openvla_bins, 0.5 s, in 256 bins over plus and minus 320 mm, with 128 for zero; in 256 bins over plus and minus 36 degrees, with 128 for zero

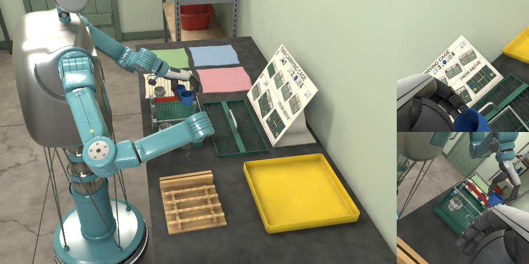R -36 63 1325, -1 74 67, -21 -66 72, 34, tips 15 23 124, 21 71 125, 4 72 125. L -44 -147 1579, 25 74 62, -95 32 1, 45, tips 15 -14 125, 21 -74 125, 4 -75 125. Base. Camera 1855, -1 -80 -60

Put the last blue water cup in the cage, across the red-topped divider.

128 128 128 128 128 128 89 128 128 128 128 128 128 128 128 128 128 128 128 128 128 128 80 128 128 128 128 128 128 128 128 128 128 125 131
